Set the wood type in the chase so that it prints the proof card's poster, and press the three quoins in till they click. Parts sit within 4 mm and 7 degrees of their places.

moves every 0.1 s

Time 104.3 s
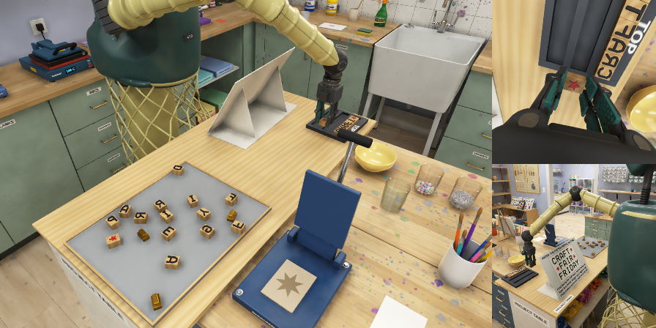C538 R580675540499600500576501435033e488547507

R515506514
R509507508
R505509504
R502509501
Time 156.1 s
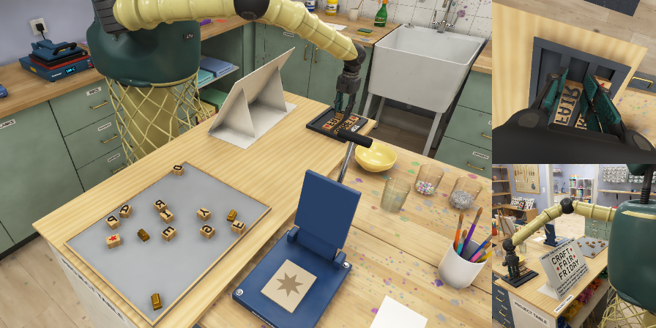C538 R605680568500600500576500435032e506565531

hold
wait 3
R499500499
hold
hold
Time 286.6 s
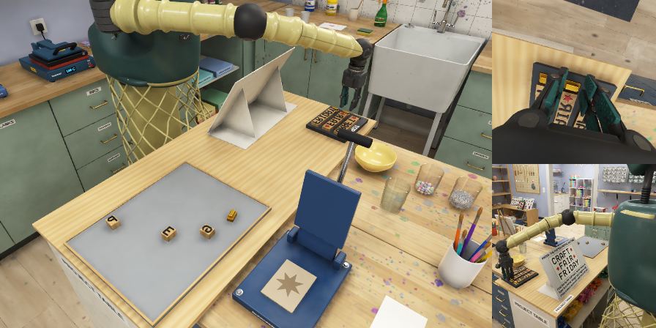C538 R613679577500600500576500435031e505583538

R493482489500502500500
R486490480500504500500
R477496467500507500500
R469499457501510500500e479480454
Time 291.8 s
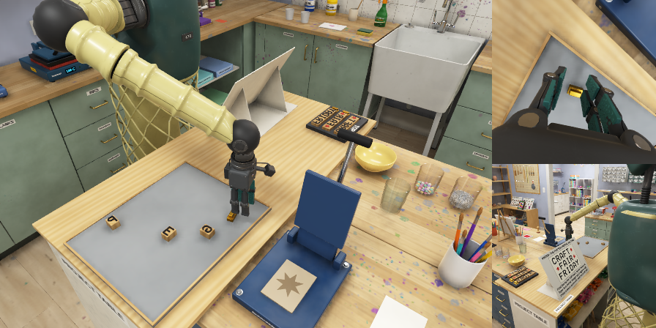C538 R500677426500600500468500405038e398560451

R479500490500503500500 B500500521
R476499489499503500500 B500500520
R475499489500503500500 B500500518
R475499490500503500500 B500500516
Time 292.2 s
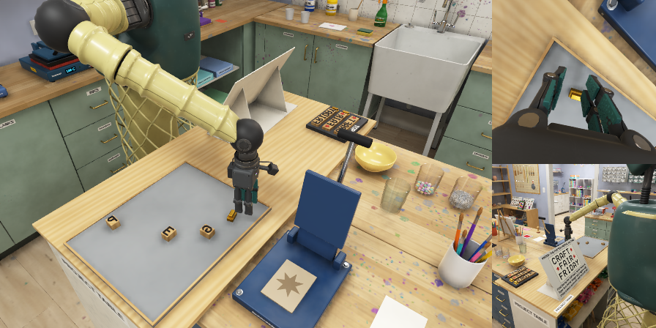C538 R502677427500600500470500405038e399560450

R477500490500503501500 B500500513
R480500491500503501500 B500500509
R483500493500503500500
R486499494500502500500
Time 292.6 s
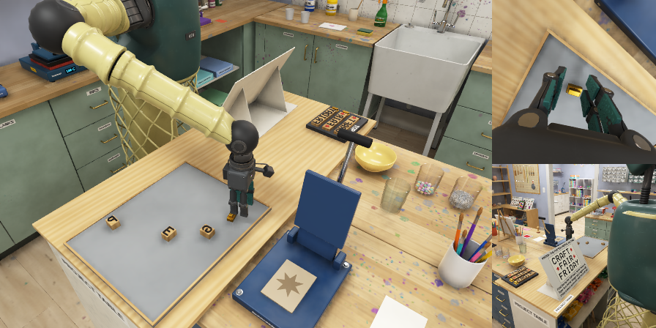C538 R498678425500600500467500405038e396560449

R489499496500501500500
R493499498500501500500
R497499499
hold
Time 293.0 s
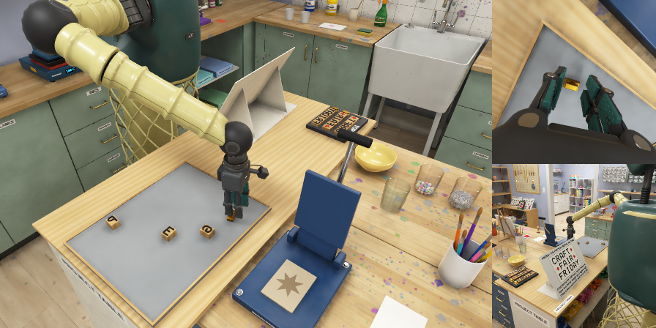C538 R495677424500600500466500406038e393560448

hold
hold
R499505501500501500500
R498511502500502500500
R498513502
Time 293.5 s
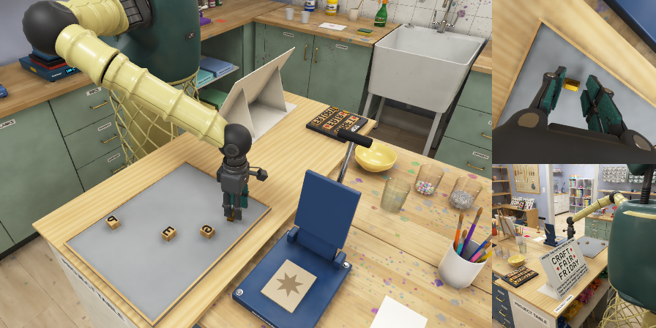C538 R494680424500600500465500406038e393561448

R500513501
R500510501
R500506501
hold
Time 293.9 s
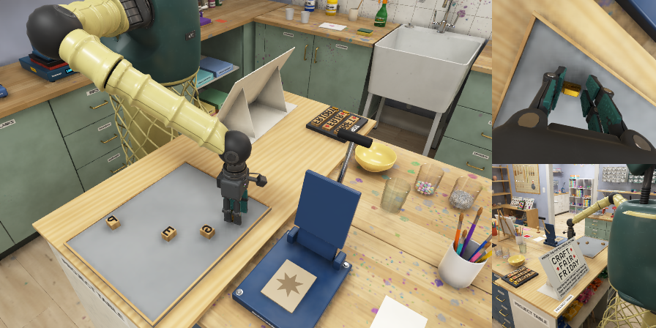C538 R494684424500600500465500406038e394563448

hold
R500499501500500500478
hold
hold
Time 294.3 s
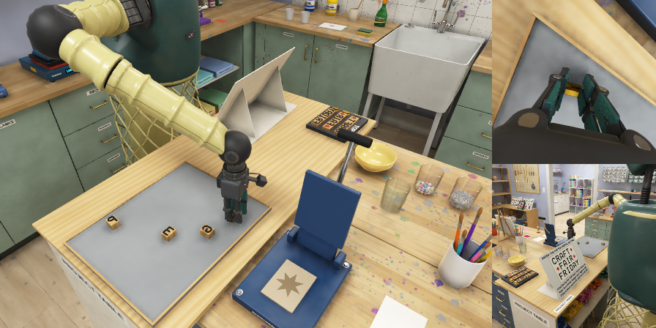C538 R494684424500600500465500406025e394563448

hold
hold
hold
R501490501
R501479501
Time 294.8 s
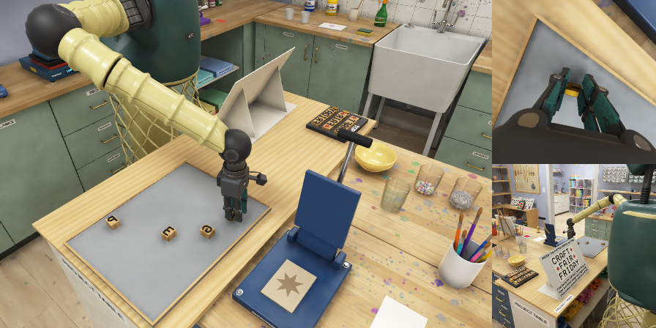C538 R494682424500600500465500406025e394563448

R501473501
R502474504500499500500
R508478509500498500500
R514485516500496501500
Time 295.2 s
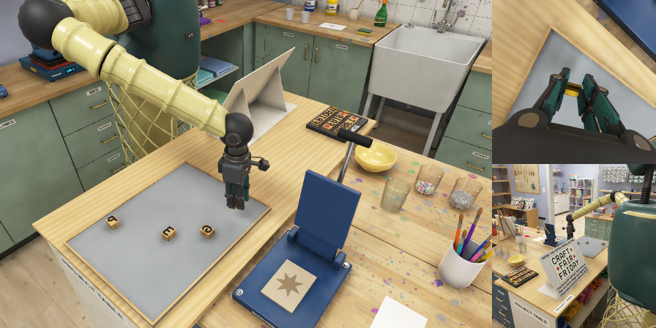C538 R496672426501600500466500406025e391558449

R524491527500493501500
R533496537500490500500
R539499545500489500500
R542499549500488500500
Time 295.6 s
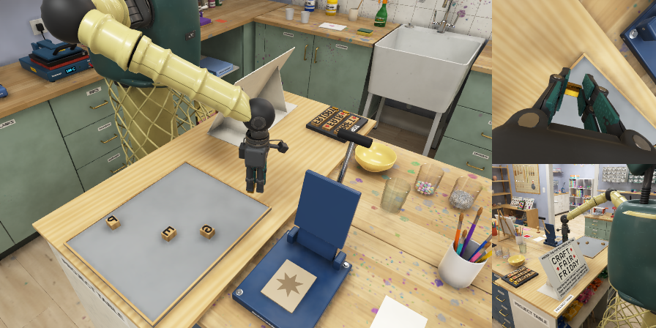C538 R511670443500600500482500402025e404555451

R543499550500487500500
R543499550500487499500
R543499550500488499500
R543499550500488500500
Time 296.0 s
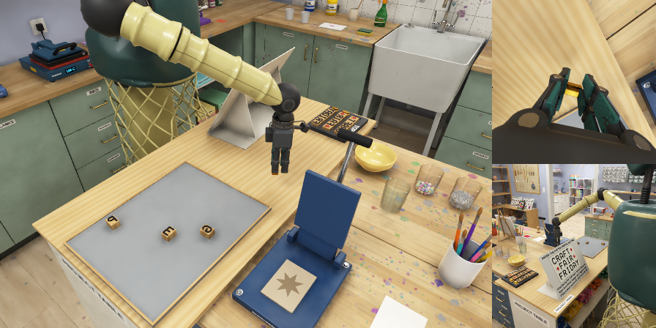C538 R531670465500600500501500400025e424553455

R543500550500487500500
R544499550500487499500
R543499550500488499500
R543499550500488500500
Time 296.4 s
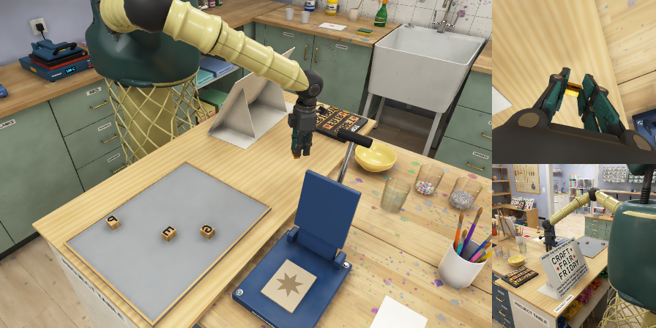C538 R550670487500600499520499402025e445553464

R543500549501487500500
R544500550501487499500
R543499549500488499500
R543499549499488499500
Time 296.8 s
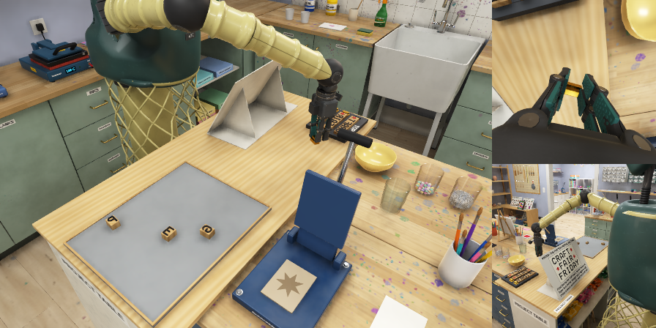C538 R567670506500600500536500407025e465557475

R543499550500487499500
R544499550500487500500
R543499549500488500500
R543500550500488499500
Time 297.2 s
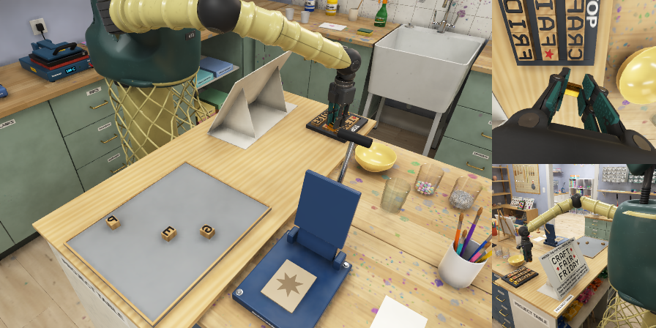C538 R587670528499600500554501416025e484562491

R543500550500487499500
R543500550500487499500
R544501550500489499500
R543503548499491499500
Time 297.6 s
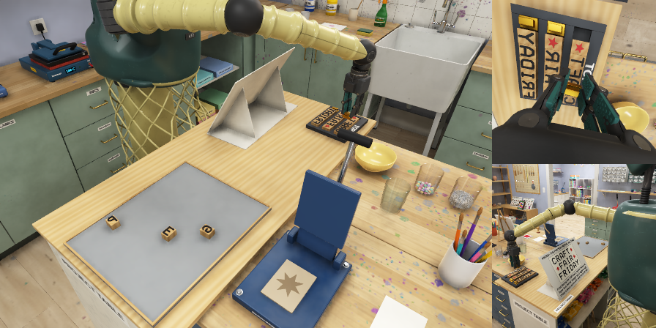C538 R609671552499600501570501428025e500571511

R538507543499492499500
R531510536500494498500
R524510526500497498500
R517508518499498499500
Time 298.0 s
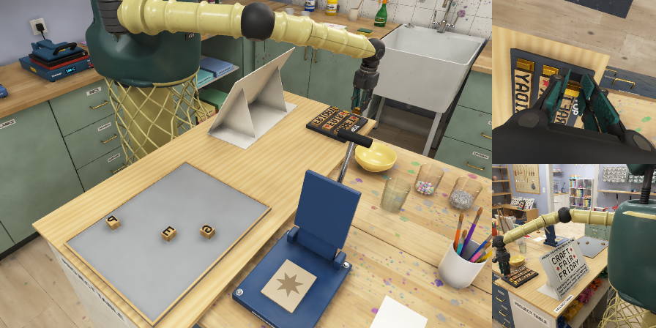C538 R621675567499600500575501434025e511582531

R511506511
R507505507
R503502503
R501501501
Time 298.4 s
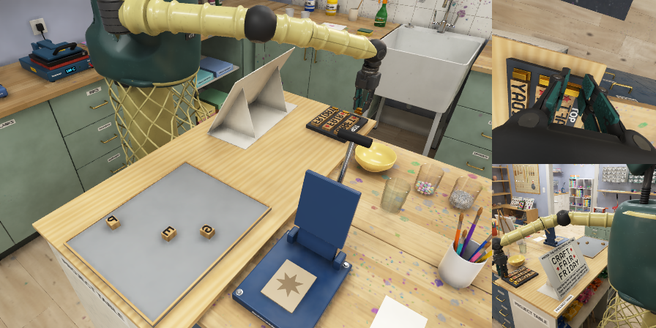C538 R624677570500600500575500434025e513585538

R500501500
R500502500
hold
hold
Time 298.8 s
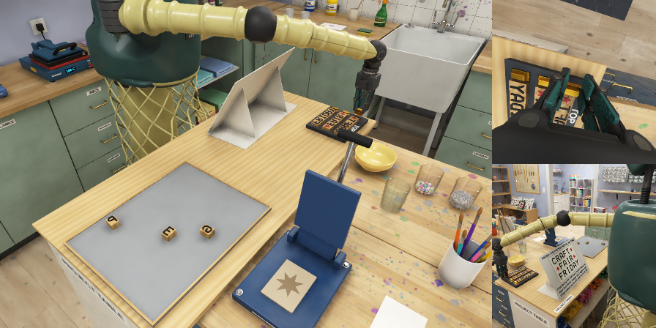C538 R624678570500600500576500434025e513586538

R499500500
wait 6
R500500500
hold
hold
hold
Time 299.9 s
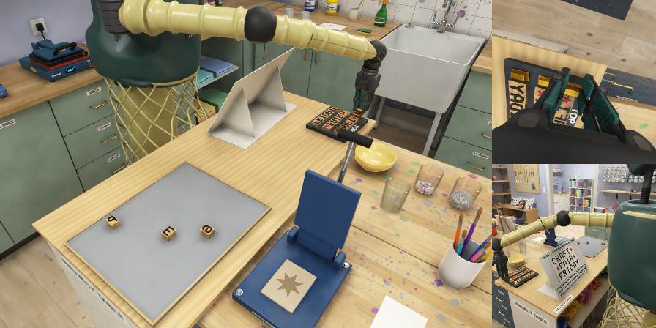C538 R624678569500600500575500434025e513586538

R498503500499500498500
R496506499498500497500
R494506496496500495500
R494504494495500494500
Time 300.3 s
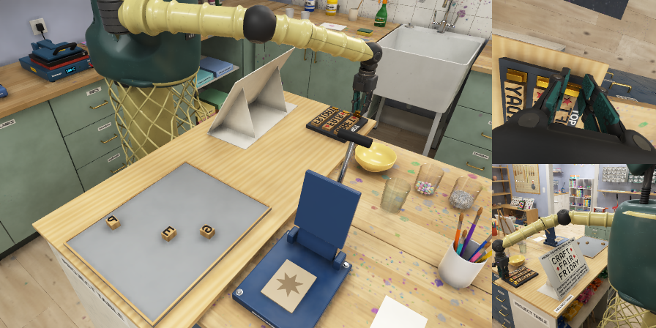C538 R623680569503600497575496435025e512584535

R495503496496500495500e497485493
R497504500497500496500e499490498
R498502502
R498501503500500501500
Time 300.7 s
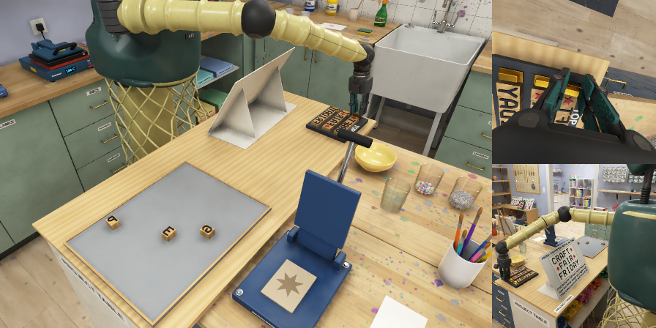C538 R621682568511599491575486435025e511579532

R499502501503500505500
R502504501506500507500
R503505500506500507500
R502507500504500505500
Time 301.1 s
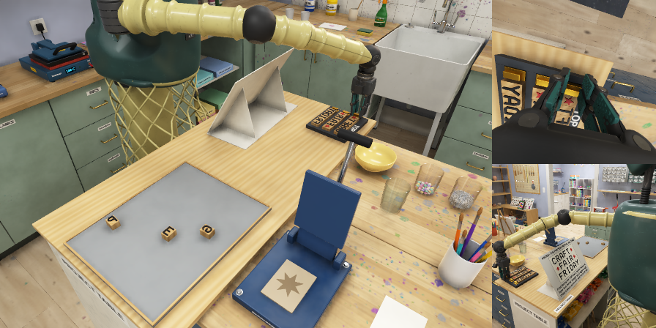C538 R622682568503600497575496434025e512586535

R501509500
R500511500
R500511500
R500511500502499500500
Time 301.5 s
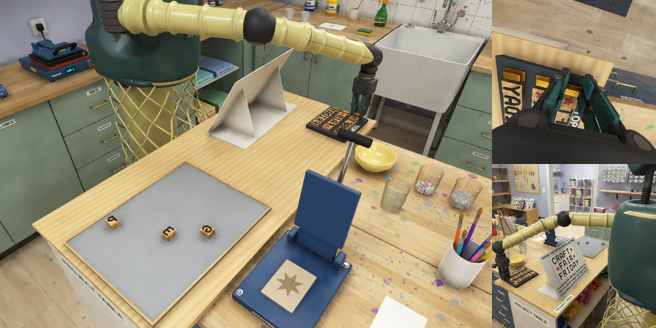C538 R622683568500600498575498434025e513587537

R500509500
R500507500
hold
hold
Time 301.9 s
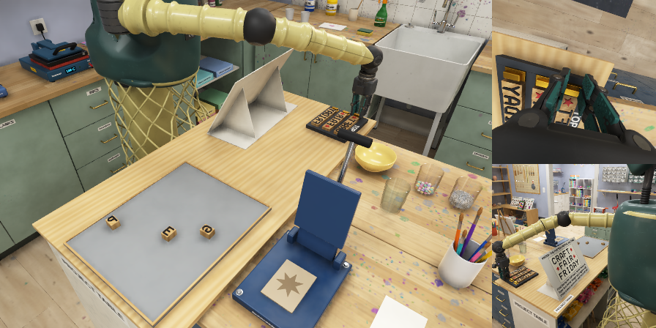C538 R622684568500600499576499435025e513588537

R500497499
R500487500
R500485500
R500491500500500500500
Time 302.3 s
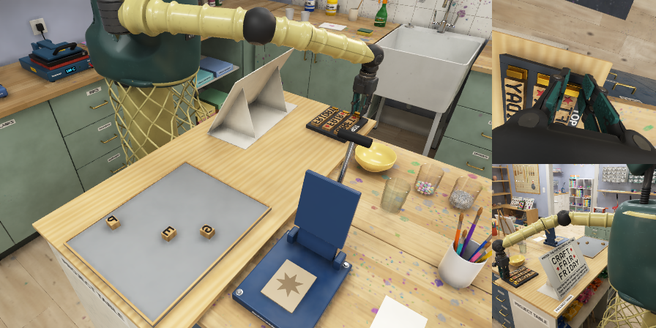C538 R622680568500600500576500435025e512586535

R501497502
R502499503
hold
hold
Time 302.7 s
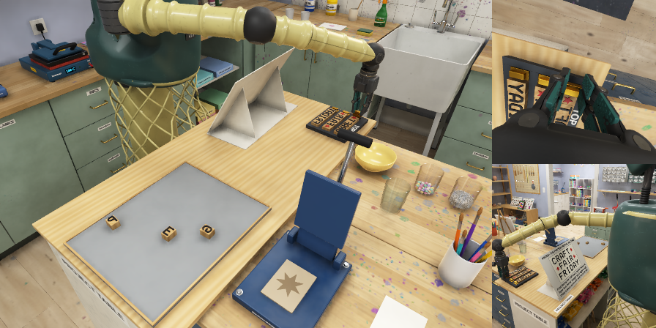C538 R623680569500600500576500435025e512586536

hold
hold
hold
hold
